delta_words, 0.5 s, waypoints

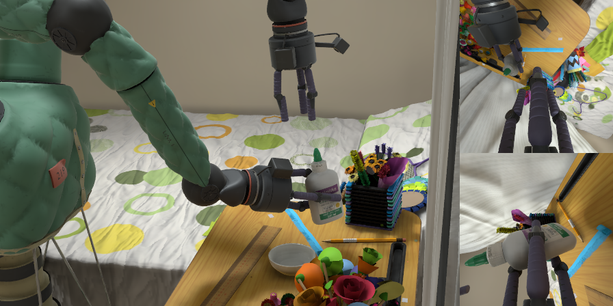R 148 588 1232, 91 27 31, 0 75 -66, 46. L 107 449 1301, 9 99 -6, -66 10 75, 46. Camera 698, -2 37 93, 100 5 0

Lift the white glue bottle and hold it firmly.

R right 0 tipaway 0 close 9 L right 16 down 21 near 62 tipaway 5 cw 61 tipright 7
